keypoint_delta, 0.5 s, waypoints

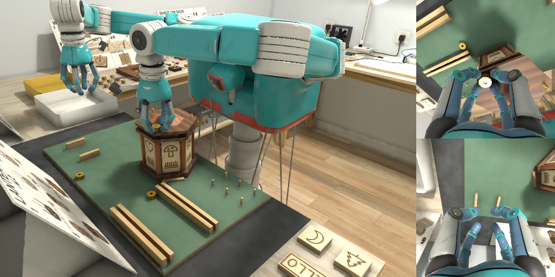R -354 318 871, 1 100 1, 12 1 -99, 30, tips 0 -22 123, 21 0 123, 0 22 123, -21 0 123. L -122 354 711, 0 100 1, -91 0 42, 27, tips 0 20 124, 20 0 123, 0 -20 123, -21 0 123. Base. Camera 524, 1 48 88, 100 -2 0

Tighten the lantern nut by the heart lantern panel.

R500500500499500505500500496t500500501i500500501m500500500r500500500 L501499501502500445495500550t500499500i500500500m500500500r500500500 B500500500
